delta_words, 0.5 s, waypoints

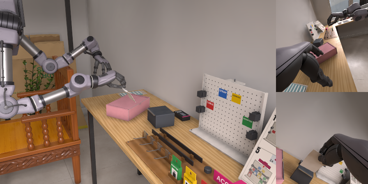R -82 358 1192, 69 64 32, 58 -77 27, 0, tips 15 41 123, 21 52 124, 5 53 125, -11 50 121, -29 50 110. L -245 398 1570, -6 94 -33, -76 17 62, 90, tips 15 6 124, 25 -96 127, 5 -100 125, -16 -100 122, -39 -98 105. Base. Camera 588, 0 31 95, 100 0 0

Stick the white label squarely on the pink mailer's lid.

R left 5 down 4 away 63 ccw 20t501508498i499493497m500495498r500499500l500500500 L away 1 tipaway 0t499500500i500496498m500500500r500500500l500500500 B500500500
